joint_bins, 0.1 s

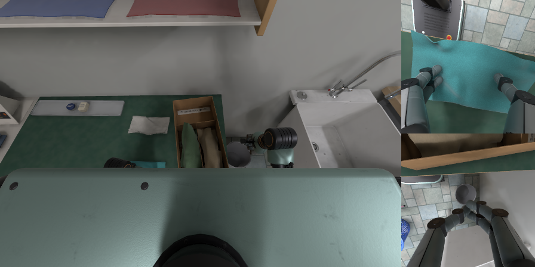R joints -24 4 139 6 -101 4, 325 -232 157, 25 5 -97, 97 0 25, 0, tips 0 -4 145, 12 5 146, -12 4 146. L joints -41 25 122 19 -79 -68, 198 313 19, 0 0 -100, -14 99 0, 95, tips 0 57 146, 12 -56 147, -12 -55 146. Torso joints 851. Base. Head 0 66. Camera 110 1 770, 41 0 -91, 0 -100 0

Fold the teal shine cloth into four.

128 128 128 128 128 128 1 128 128 128 128 128 128 128 128 128 130 128 127 128 127 128 193 128 128 128 128 128 128 128 128 128 128 128 128 128 128 128
